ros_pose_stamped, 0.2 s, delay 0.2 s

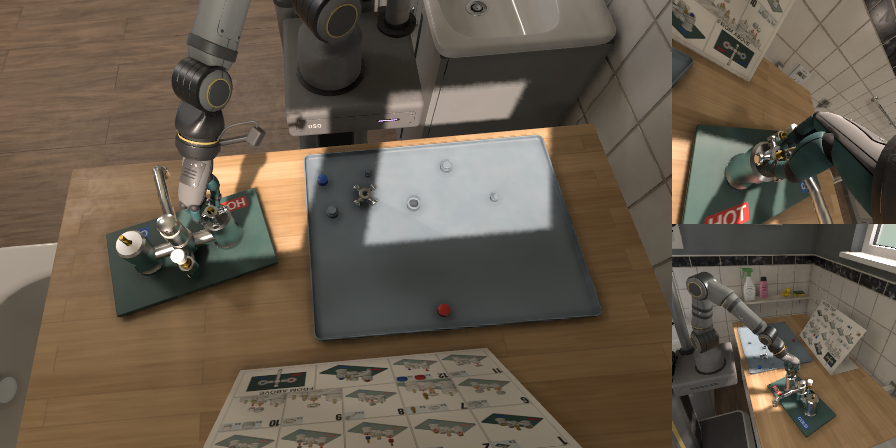R 412 -224 961, 0 0 -100, 87 -49 0, 9, tips 13 24 104, 13 55 105, 5 38 53. Base. Camera 747 -16 1600, -42 0 -91, 7 100 -3
pose: {position: {x: 0.4117, y: -0.2245, z: 0.9606}, orientation: {x: -0.863, y: -0.505, z: -0.001, w: 0.001}}
gripper: {position: 0.0094}
thumb: {thumb_x: 0.0129, thumb_y: 0.0244, thumb_z: 0.1043}
index: {index_x: 0.0126, index_y: 0.0547, index_z: 0.1048}
middle: {middle_x: 0.0053, middle_y: 0.0380, middle_z: 0.0526}
base: {forward: 0.0000, left: 0.0000, turn_left: 0.000}

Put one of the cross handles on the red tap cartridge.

pose: {position: {x: 0.4117, y: -0.2237, z: 0.9549}, orientation: {x: -0.863, y: -0.505, z: -0.001, w: 0.001}}
gripper: {position: 0.0000}
thumb: {thumb_x: 0.0138, thumb_y: 0.0397, thumb_z: 0.0999}
index: {index_x: 0.0155, index_y: 0.0400, index_z: 0.1000}
middle: {middle_x: 0.0053, middle_y: 0.0382, middle_z: 0.0527}
base: {forward: -0.0001, left: 0.0000, turn_left: 0.000}
